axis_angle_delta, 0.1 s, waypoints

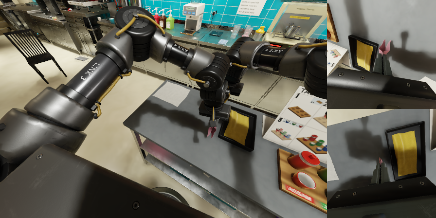R 672 -133 148, 17 -14 -98, -20 -97 11, 2. L 490 -94 148, 12 -31 -94, 19 94 -28, 2. Base. Head 20 49. Camera 123 27 593, 62 23 -75, 34 -94 0

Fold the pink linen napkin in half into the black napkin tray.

right position: 2.2 -4.0 0.2; rotation: 0.79 0.49 -0.37 0.8; gripper: 0.0
left position: 2.2 -4.0 0.2; rotation: -0.97 -0.22 0.11 5.7; gripper: 0.0
base: 0.0 0.0 0.0
head: -0.5 0.0
